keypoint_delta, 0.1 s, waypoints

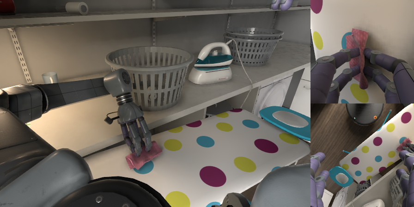R 319 -1 379, 0 100 0, -98 0 19, 151, tips 22 -87 176, 22 87 176, -22 87 176, -22 -87 176. L -56 478 535, 30 85 -43, -48 53 70, 3, tips 22 11 176, 22 -12 177, -22 -11 177, -22 11 176. Camera 464, 0 47 88, 100 1 0

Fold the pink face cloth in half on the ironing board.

R500500500 L501499500497503505502498497t500510499i500493498m500492498r500508499
